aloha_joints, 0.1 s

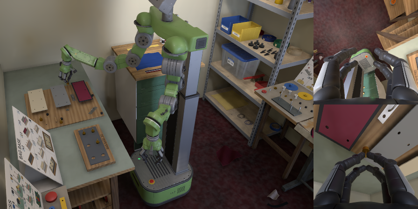R joints 30 25 32 54 135 120 68, 578 -512 914, 16 -19 -97, 77 64 0, 1, tips 19 -8 147, 18 9 147, -18 7 146, -18 -6 146. L joints 48 -29 85 61 111 159 -150, 326 471 945, 0 0 -100, 85 -52 0, 40, tips 18 28 147, 18 -28 146, -18 -28 146, -18 28 146. Torso joints 716. Base. Camera 763 1345 2031, -37 -71 -60, -90 43 4
[0.846, -0.510, 1.485, 1.065, 1.931, 2.773, -2.610, 0.31, 0.018, 0.028, 0.147, 0.018, -0.028, 0.146, -0.018, -0.028, 0.146, -0.018, 0.028, 0.146, 0.531, 0.429, 0.551, 0.951, 2.352, 2.087, 1.186, 0.01, 0.019, -0.008, 0.147, 0.018, 0.009, 0.147, -0.018, 0.007, 0.146, -0.018, -0.006, 0.146, 0.716, 0.000, 0.000, 0.000]

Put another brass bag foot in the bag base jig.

[0.846, -0.509, 1.485, 1.065, 1.932, 2.774, -2.610, 0.32, 0.018, 0.028, 0.147, 0.018, -0.028, 0.146, -0.018, -0.028, 0.146, -0.018, 0.028, 0.146, 0.447, 0.338, 0.643, 1.012, 2.263, 2.209, 1.142, 0.00, 0.019, -0.002, 0.145, 0.018, 0.002, 0.144, -0.018, 0.003, 0.144, -0.018, -0.001, 0.144, 0.716, 0.000, 0.000, 0.000]
